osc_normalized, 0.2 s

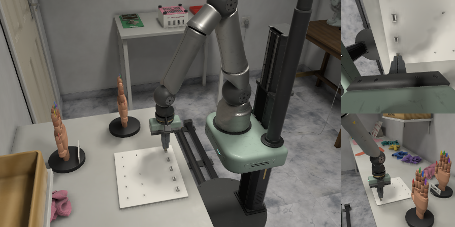R 355 86 42, -1 0 -100, 100 -4 -1, 1. Camera 561 989 841, -20 -79 -58, -97 24 0

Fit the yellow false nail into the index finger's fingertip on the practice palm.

[0.000, 0.000, 0.109, 0.000, 0.000, 0.000, 1.00]
